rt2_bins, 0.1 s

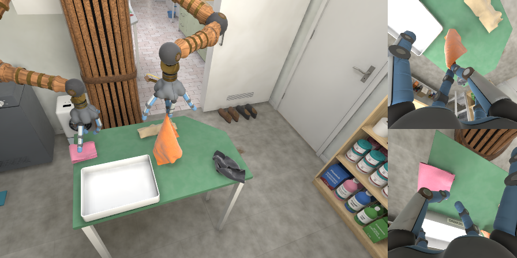R 440 -152 965, 0 0 -100, 34 94 0, 24, tips 0 -22 179, 146 0 158, 0 22 179, -144 0 160. L 646 229 1195, 3 0 -100, -100 -2 -3, 0, tips 0 9 182, 115 0 177, -1 -6 182, -123 0 175. Base. Camera 1378 15 1860, -64 30 -70, 34 94 9

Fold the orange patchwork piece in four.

0 128 128 128 128 128 128 223 128 128 128 128 128 128 128 128 128 128 128 128 121 125 137 129 128 127 255 128 128 128 128 128 128 128 128 128 128 128 128 128 128 128
